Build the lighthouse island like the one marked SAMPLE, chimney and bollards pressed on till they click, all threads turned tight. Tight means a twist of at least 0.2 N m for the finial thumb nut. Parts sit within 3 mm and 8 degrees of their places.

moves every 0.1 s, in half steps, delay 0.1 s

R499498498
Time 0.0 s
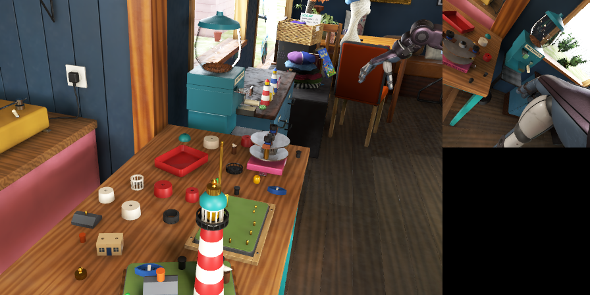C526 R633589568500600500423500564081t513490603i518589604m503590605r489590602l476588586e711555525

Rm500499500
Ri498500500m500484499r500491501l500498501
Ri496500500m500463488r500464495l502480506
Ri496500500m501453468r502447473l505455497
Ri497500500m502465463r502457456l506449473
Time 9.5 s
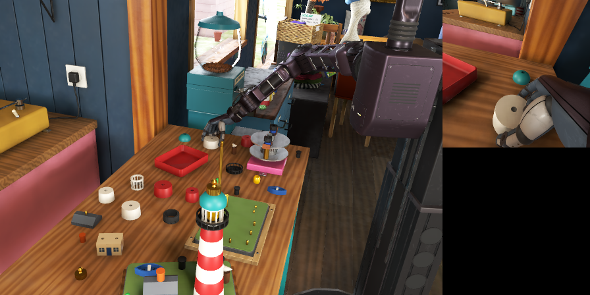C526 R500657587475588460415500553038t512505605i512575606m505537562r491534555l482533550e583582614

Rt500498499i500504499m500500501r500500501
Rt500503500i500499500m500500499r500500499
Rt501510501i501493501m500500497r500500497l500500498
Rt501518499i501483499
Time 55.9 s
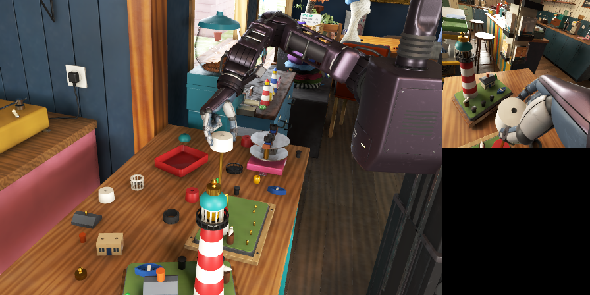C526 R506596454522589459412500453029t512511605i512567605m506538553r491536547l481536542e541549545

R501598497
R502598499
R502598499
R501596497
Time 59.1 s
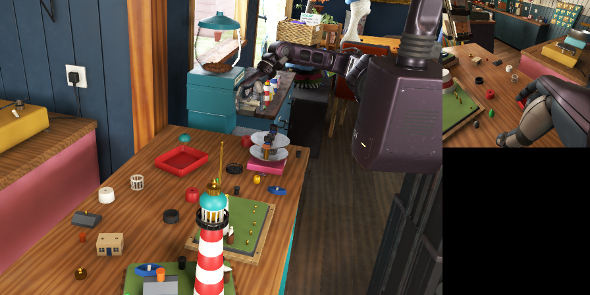C526 R529603536502588453400501497039t512504605i512574605m506536562r491534556l482533550e615578570

R539524611502526499500e551530476
R535534608502524499500e541524479
R530546604501522497500e528520484
R527556601502520499500e517518488
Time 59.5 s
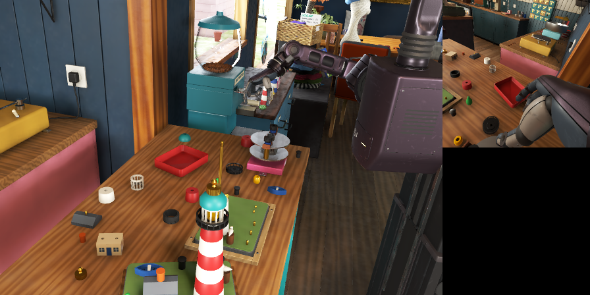C526 R536607558494588453401501514039t512504605i512574605m506536562r491534556l482533550e626583566

R520566595502516499500e506518492
R514574588503514501500
R507582580503510501500
R503588575503508501500
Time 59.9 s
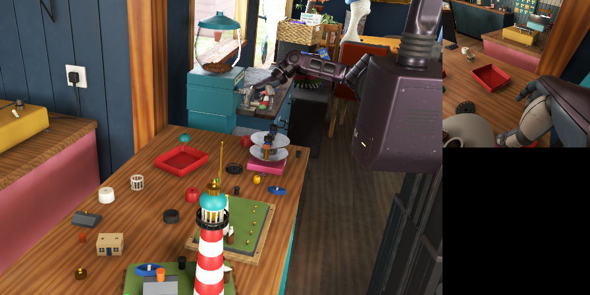C526 R540622580488588454404501526039t512504605i512574605m506536562r491534556l482533550e627588564

R499592570
R496590561e448526509
R494578549e447528506
R493558534503500501500
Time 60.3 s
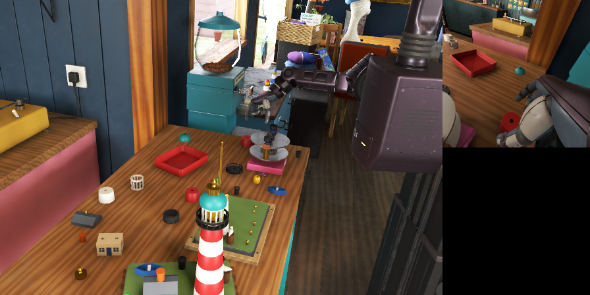C526 R540638592486588454404500529039t512504605i512574605m506536562r491534556l482533550e620591566

R496532518
hold
hold
hold
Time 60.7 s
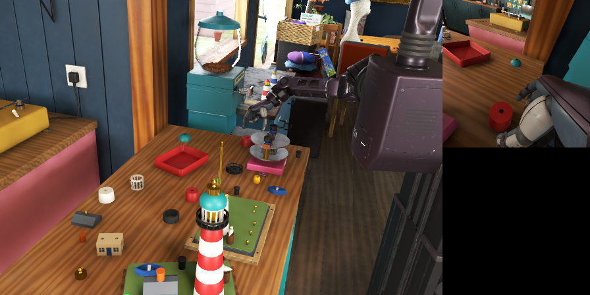C526 R539646597486588455404499528039t512504605i512574605m506536562r491534556l482533550e614594566

hold
hold
R497498499
hold
hold
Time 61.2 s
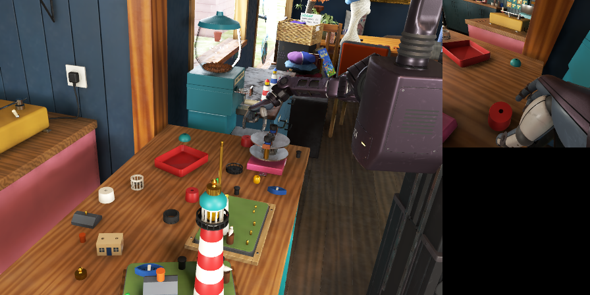C526 R539646597486588455404499529039t512504605i512574605m506536562r491534556l482533550e614594566

hold
R489512493
R479526488e475542488
R475536483e469562479
R478538480e472562474
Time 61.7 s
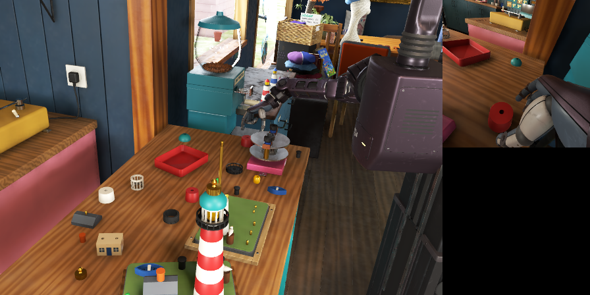C526 R538648597486588455404499529039t512504605i512574605m506536562r491534556l482533550e612597565

R486536479e479546477
R492532482t500505500i500495500e485534482
R497520486t500511500i500489500e492518490
Rt500511500e496508495
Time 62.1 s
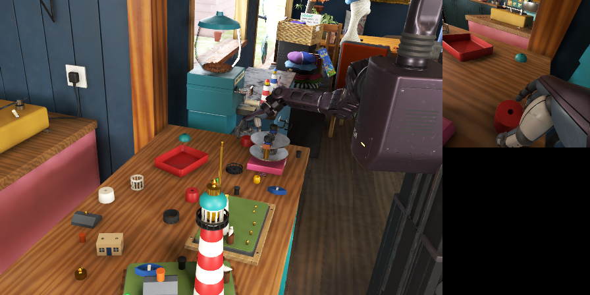C526 R534656593486588455404499529035t512506605i512572605m506536562r491534556l482533550e608608560

Rt501503500i501498500
R499498498t501507499i502493499m500500498r500500498l500500499
R499498498500498500500t501513498i502487498m500500497l501500498
Rt500514498i501486498r500500497
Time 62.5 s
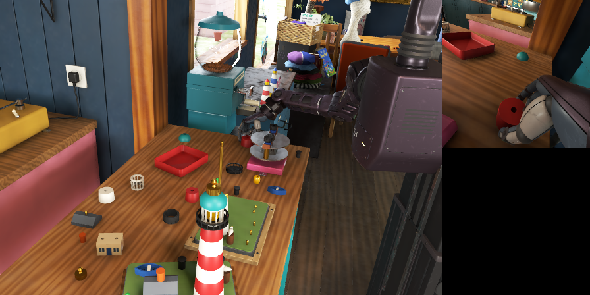C526 R534657593486588455404499529027t513512605i513567605m506536562r491534555l482533550e608608560

Rt501515497i501484497m500500497l501501498
R499486496i501484497m500500497r500500498l501500498
R498466494r500500498l500500498
R492444482500496500500t501515498m500500497r500500498l500500498
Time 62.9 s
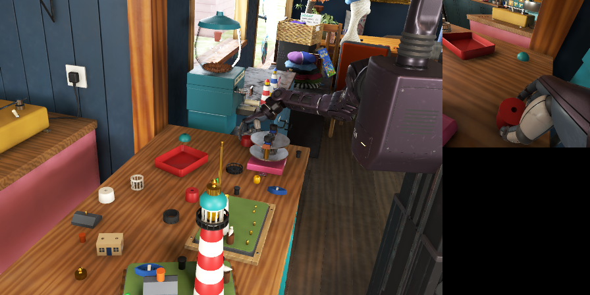C526 R534655593486588455404499528025t513513604i513565605m506536557r491534552l483533547e609607560

R482426460500490500500
R472418438499484498500m500500497r500500498l500501498
R467418423499480498500e512458521
R464422415500480500500e506456523
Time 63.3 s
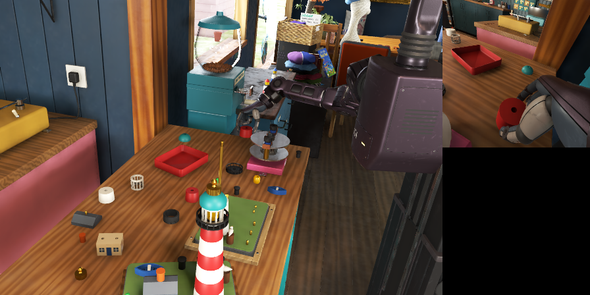C526 R531643586489588454402500522025t513513604i512565605m506536555r492533550l482533545e612603562

R464426409500480500500m500501499r500501498l500501499e502452523
R465430406500480500500e493448523
R467432404498480501500e486432528
R468436403498480501500e482426527
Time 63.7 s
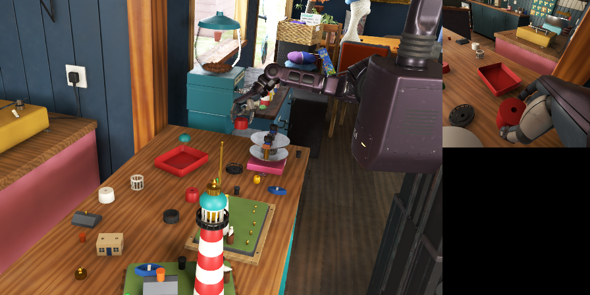C526 R524626566497589454400500507026t513513604i512565605m506537553r492534548l482535543e612590568

R470438400497480499500e471422525
R472440400499482498500r500501499e465424521
R473442397500484500500e461432516
R474446395500484500500e455444511
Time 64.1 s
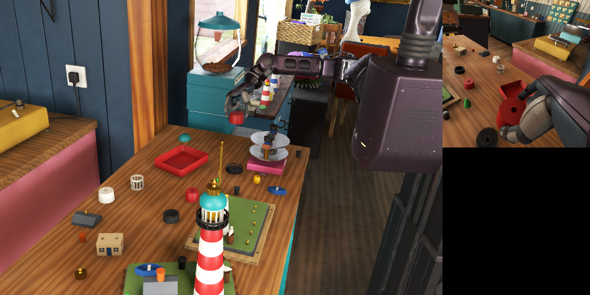C526 R519616549503589454400501495026t513513604i512565605m506537553r492535547l482535543e607578572

R473446393498482501500
R475448392498482501500
R478450393500484500500
R480452393500486500500
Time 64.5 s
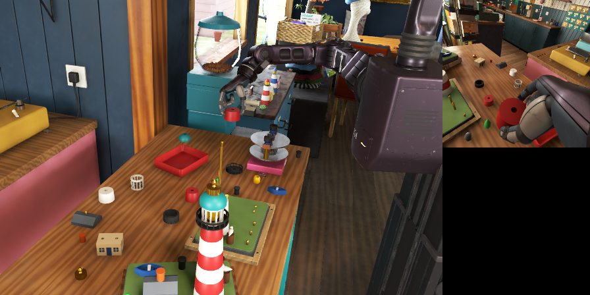C526 R514605528509588454401501483026t513513604i512565605m506537553r492535547l482535543e597567573

R481454390500486500500
R483456390498486501500
R484460387498486501500e422444476
R486462386500486500500e419440469
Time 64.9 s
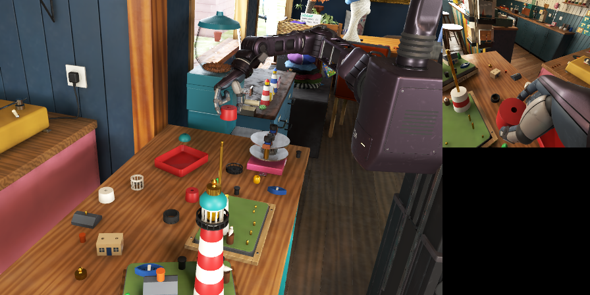C526 R510595504514589456404501472026t513513604i512565605m506537553r492535547l482535543e578555570

R488464386500486500500e418438459
R489470383500486500500
R489472383498488501500
R491478382498486501500
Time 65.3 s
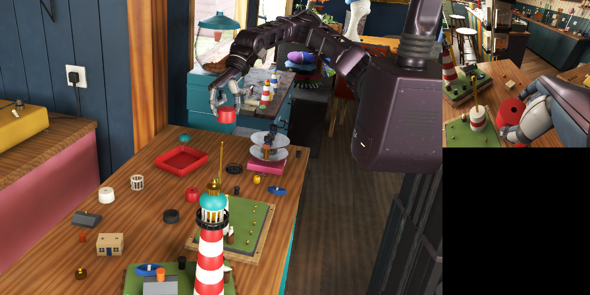C526 R508589484518589457407502464026t513513604i512565605m506537553r492535547l482535543e565546563

R493484382499486503500e424456429
R494490392499486503500e433464430
R496498415499490503500e448476442
R498500446499492503500e469490464
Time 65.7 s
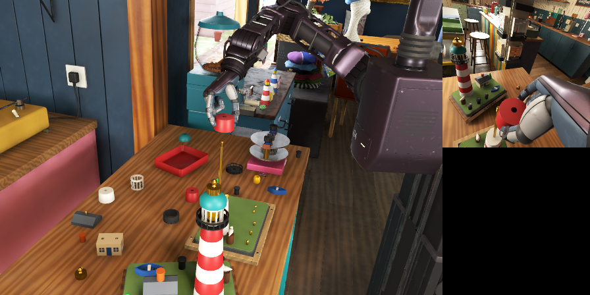C526 R506586461521589459411501455026t513513604i512565605m506537553r492535547l482535543e549537549

R502500474
hold
hold
hold
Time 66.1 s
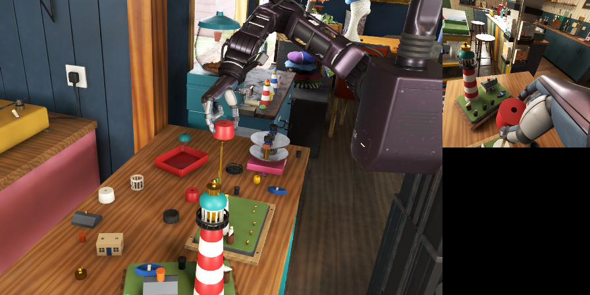C526 R506586454522589459412500452026t513513604i512565605m506537553r492535547l482535543e545536544

hold
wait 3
R500506500
R498512501502500499500
R498514501
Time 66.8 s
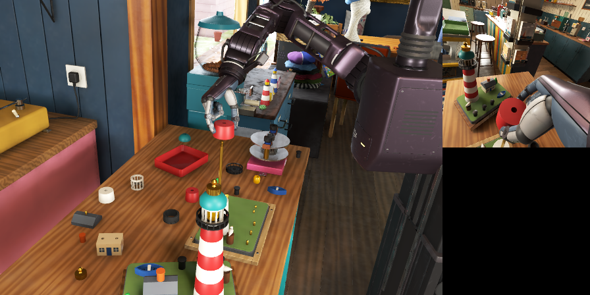C526 R506587455522589459412500452026t513513604i512565605m506537553r492535547l482535543e545536544

R500514500
R501514497
R503516497
R503526497
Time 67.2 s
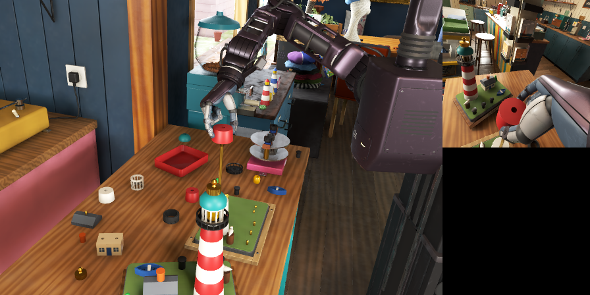C526 R506589455522589460412500452026t513513604i512565605m506537553r492535547l482535543e544537544

R501540497
R501560497
R502574499e482534496
R502582499e479546495
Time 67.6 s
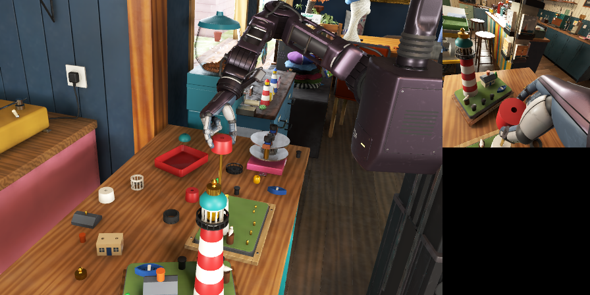C526 R506597455522589460412500452026t513513604i512565605m506537553r492535547l482535543e542541543

R502584499e480554498
R502584499e483562500
R502582499
R501576497
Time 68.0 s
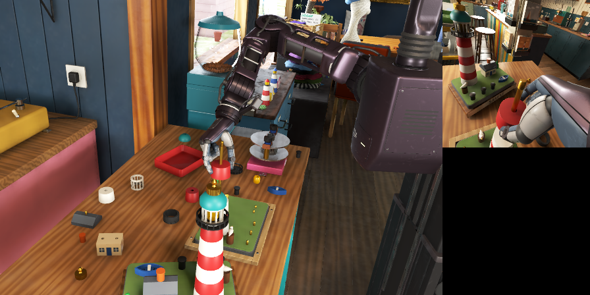C526 R506614455522589460412500452026t513513604i512565605m506537553r492535547l482535543e538551543

R501564497
R502546499
R502526499t501512498i501488498r500501500
R502512499t500504500i500496500
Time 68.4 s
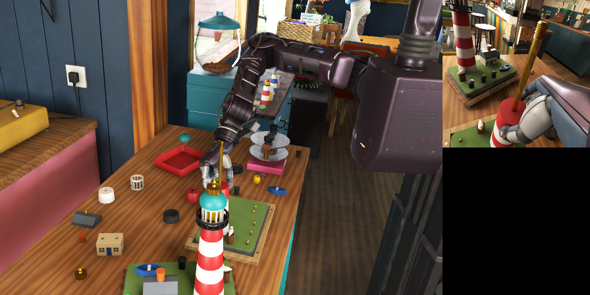C526 R506628455522589460412500452026t513513604i512565605m506537553r492535547l482535543e536563542

Rt500499500i500501500r500499500
Rt500497500i500503500r500499500
R500496500t500495500i500505500
R497484503t499493500i500506500m500499504r500500503l500500501
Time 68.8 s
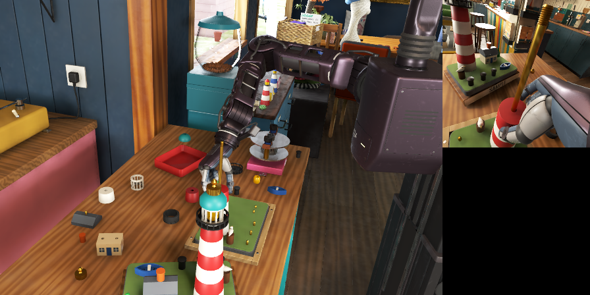C526 R506629455522589460412500452029t513511605i512568605m506537553r492535547l482535543e536564542

R493470511t500495500m500500505r500499503l500498504
R486466522500502500500i501502500m500500505r500499506l500499503
R478470535500506500500t500501500i500499500m500500505e515460512
R466492550500514500500t500501500i500499500m500500504r500499503l501499502e520480521
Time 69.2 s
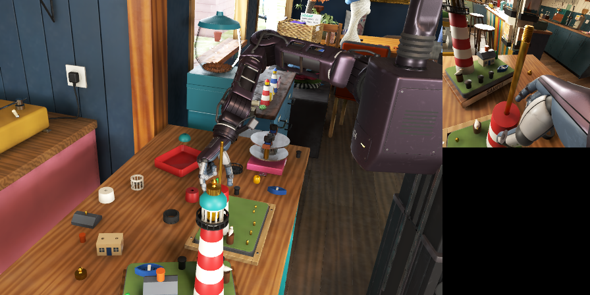C526 R504624458522589460412500452037t513505605i512573605m506537557r492534551l482533546e538559544

R458518561500522500500m500500503r500500502l501499503e522508526
R450538568500528500500e519530525
R446542572500532500500r500500501e519536525
R448542571502532499500r500500501l500500501
